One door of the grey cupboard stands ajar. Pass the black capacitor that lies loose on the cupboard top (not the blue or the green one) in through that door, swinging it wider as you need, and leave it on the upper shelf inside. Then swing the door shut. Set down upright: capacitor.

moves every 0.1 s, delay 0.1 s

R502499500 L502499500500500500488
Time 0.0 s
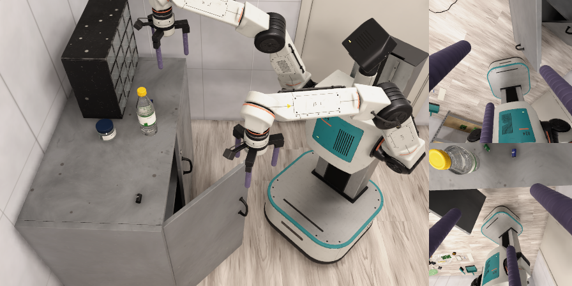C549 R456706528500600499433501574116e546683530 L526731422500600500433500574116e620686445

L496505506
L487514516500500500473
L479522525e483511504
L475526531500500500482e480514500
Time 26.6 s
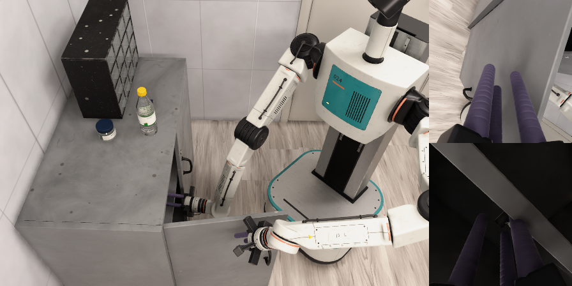C549 R438862478403506522506600498038e533771496 L517793393454582533447444564029e641711372

R505497500
R513496498
R522494495
R530491494
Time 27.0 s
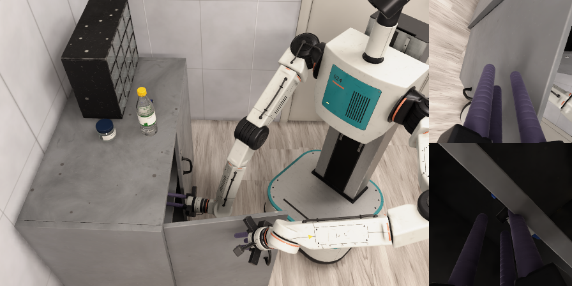C549 R442861477403506521506600498038e533769494 L517793393454582533447444564029e641711372

R530489494
R527490495
R518493497
R508497499
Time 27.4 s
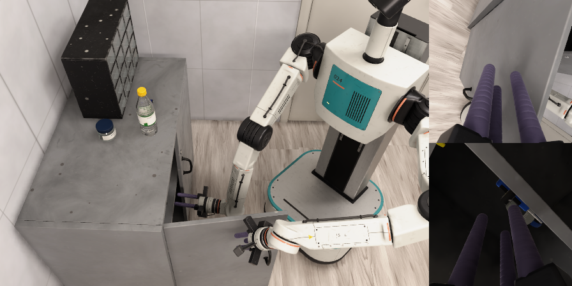C549 R454858474402507521506600498038e535760486 L517793393454582533447444564029e641711372

R502499501
hold
hold
R514500505500498499500
R529500509500496498500
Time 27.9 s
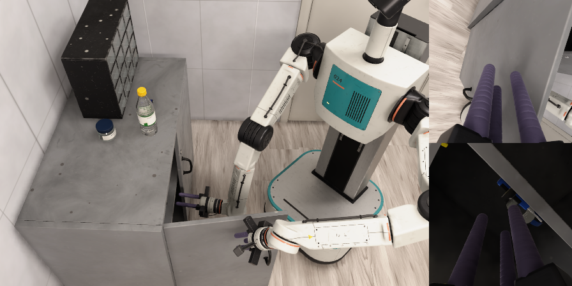C549 R455857474403506522506600498038e536760485 L517793393454582533447444564029e641711372

R539499513500494498500
R544500518500493498500
R542500525501493498500e504495494
R537500533501493498500e494499503
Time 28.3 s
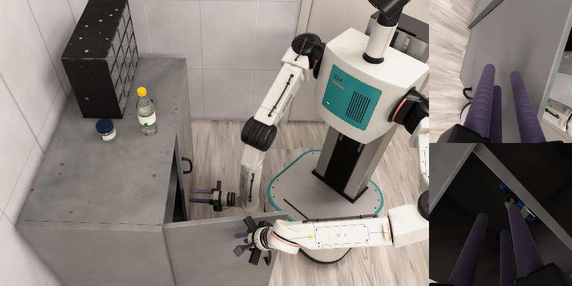C549 R471858479401510513510600499038e538753479 L517793393454582533447444564029e641711372

R528501541500492498500e494503506
R520501545500491498500 L500499503
R514501549500491498500 L499499510
R510500550500492498500 L497499517
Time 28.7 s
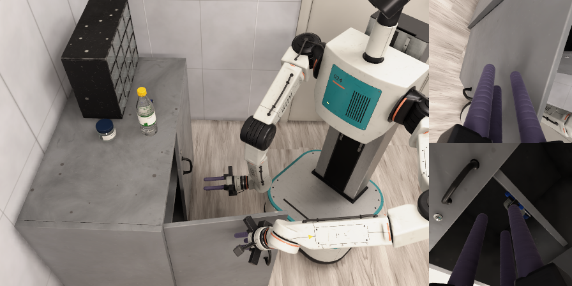C549 R485858496401514500514599501038e537753480 L517793393454582533447444564029e641711372

R507501551500493498500 L496498522e494501502
R506501551500493498500 L497498526e491498503
R507500551500493498500 L496499534e487493505
R507500550500493498500 L494499544e482491507
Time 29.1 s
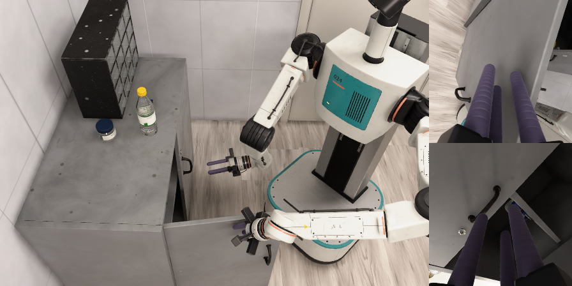C549 R488859519402518487517598503038e537761484 L516792402454582533447444564029e638709373

R507501550500493498500 L492499548e479490509
R507501551501493498500 L489499547e474489512
R507500551501493498500 L485499546e470491515
R507500549500493498500 L481499544e469492517
